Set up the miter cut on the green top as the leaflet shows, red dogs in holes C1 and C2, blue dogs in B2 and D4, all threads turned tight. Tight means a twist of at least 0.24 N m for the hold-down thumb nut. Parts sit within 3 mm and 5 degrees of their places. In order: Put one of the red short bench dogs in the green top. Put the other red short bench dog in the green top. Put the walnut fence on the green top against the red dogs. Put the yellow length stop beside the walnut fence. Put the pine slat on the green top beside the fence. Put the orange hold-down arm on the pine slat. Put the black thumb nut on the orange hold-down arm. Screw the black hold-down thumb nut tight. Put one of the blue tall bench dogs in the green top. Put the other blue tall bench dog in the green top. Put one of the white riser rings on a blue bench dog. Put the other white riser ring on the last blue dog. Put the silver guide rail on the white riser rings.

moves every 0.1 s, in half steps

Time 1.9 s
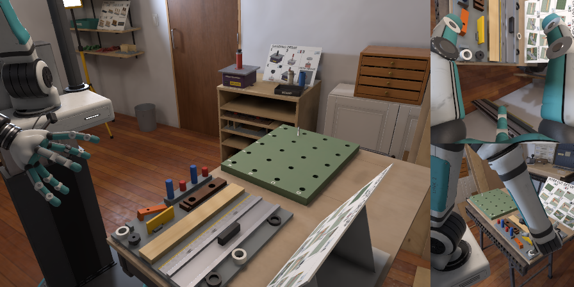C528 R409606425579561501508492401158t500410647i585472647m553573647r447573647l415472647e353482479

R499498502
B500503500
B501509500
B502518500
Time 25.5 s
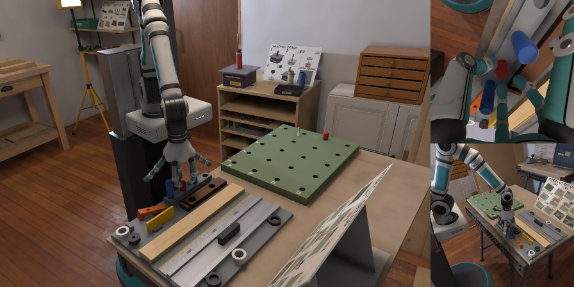C528 R467652478500600500537500407035t500474646i611464631m515521647r485521646l389464631e446516545

R500522500
R499510502
hold
hold
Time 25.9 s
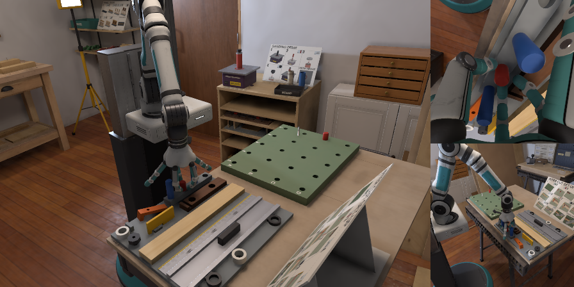C528 R467655478500600500537500407035t500474646i611464631m515521647r485521646l389464631e447517543

hold
Rt500503500i502499498m498497500r501498500l498499498
Rt500504500m497496500r502497500
Rt500504500
Rt500504500m497496500r502497500
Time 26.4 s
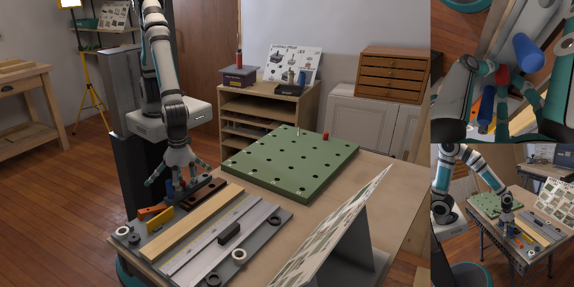C528 R467655478500600500537500407028t500478646i611464631m513517647r487518646l389464631e447517543

Rt500504500m497496500r502497500
Rt500504500m497496500r502497500
Rt500504500m497496500r502497500
Rt500499500m499499499r502497500
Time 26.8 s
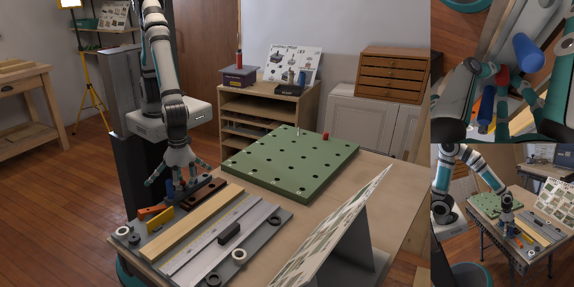C528 R467655478500600500537500407021t500482647i611464631m511514647r489515646l389464631e447517543

Rt500499500m500500499r503496500
R499500502
Rt500502499m499499499r500500499
Rt500513494i500501500m493491495r505493495l500501500
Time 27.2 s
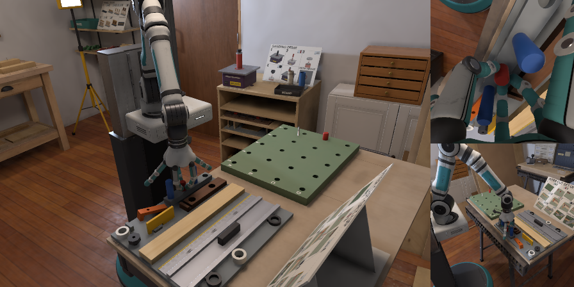C528 R467655478500600500537500407020t500481647i611464631m511514646r490514647l389464631e447517543

Rt500523486i497501502m488483488r511485488l503501503
Rt500524484i494502505m487481487r513482487l506502505
R497496500t500519488i494502505m490485490r510486490l507502505
R497490500i496501503l507502505
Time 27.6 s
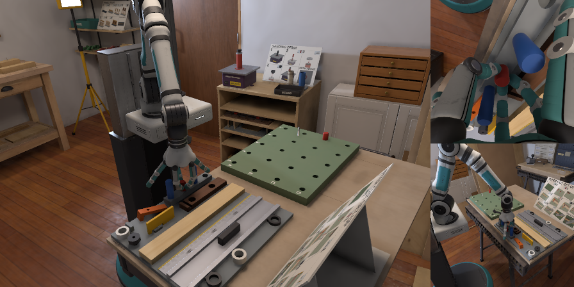C528 R467655478500600500537500407016t500483646i603467637m509513646r491513646l395466636e447517543

R500482500t500518489i497501502l506502504
R500476500l506502504
R499474502l507502504
R497474500l507502504
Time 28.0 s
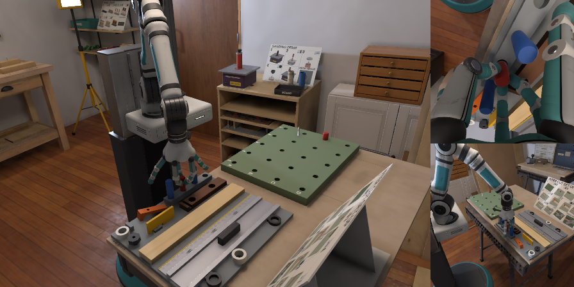C528 R468650478500600500537500407017t500483646i597469642m509513646r491513646l403469641e446516546

R497480500l506502504
R499490502i503499498l506502503
hold
hold
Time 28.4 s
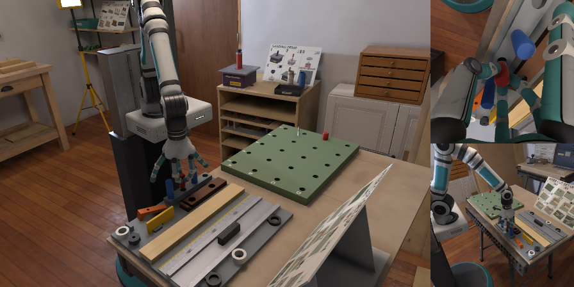C528 R467649478500600500537500407017t500483646i598468642m509513646r491513646l410471645e445515548

hold
R499480502498498499500
R502460501497496498500
R506442505492494497500
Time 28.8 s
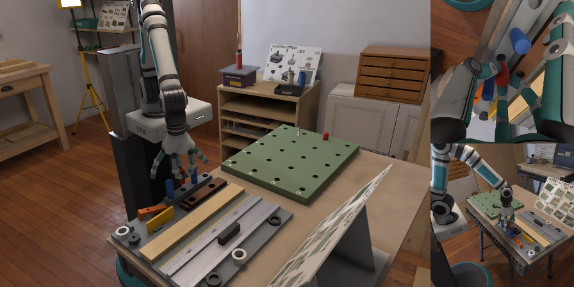C528 R468643478501600498539498408017t500483646i598468641m509513646r491513646l410471645e444514552

R517430508484492495500
R537420514473488489500
R558416520464486484500m490484489r509485490l501500500
R580428528458482479500t500519488m489483488r510484489
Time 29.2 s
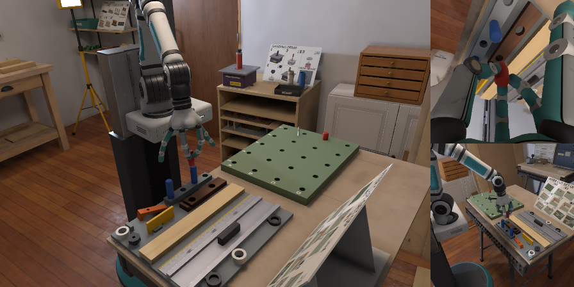C528 R478626481511596476546474415017t500483646i598468641m509513646r490513646l411471645e438511572

R596446533454480474500t500522486m488481486r511482487
R608464532458478472500t500524483m486480484r513481485
R613478531467476471500t500525482m486479483r514480484
R616490531479476478500
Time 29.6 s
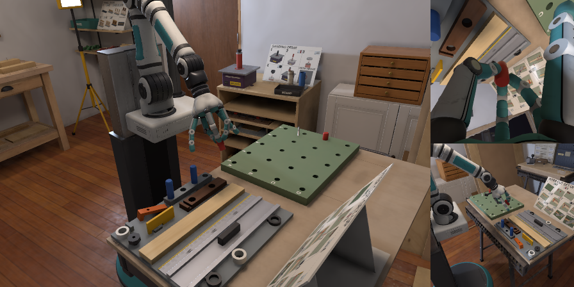C528 R503618488534582454550443435016t500484645i598468641m509513646r490513645l411471645e429512585

R618496532490474487500
R619500533496472492500
R618500538499474494500
R617500542501474496500
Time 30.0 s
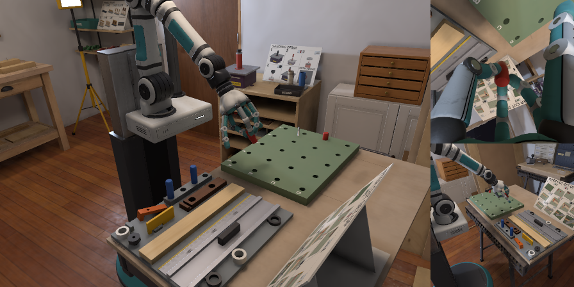C528 R529618496547579459559438448016t500484645i598468641m509513646r491513645l411471645e434511576

R616500547500472497500
R613502551498472496500
R612500556498474496500
R610500562498474496500
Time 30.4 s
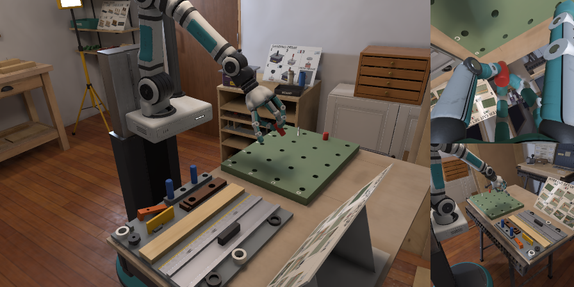C528 R554618507555577468566436461016t500484645i598468641m509513646r491513645l411471645e444511569

R606500566498474499500
R601500572501474506500
R598502576506474515500
R595508576512476530500
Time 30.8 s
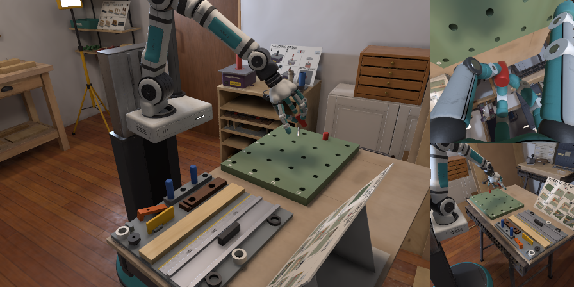C528 R576618523554582480578443473016t500484645i598468641m509513646r491513645l411471645e457514565

R592518573515478542500
R581534565517480546500
R569548555514484547500
R555562544511486544500
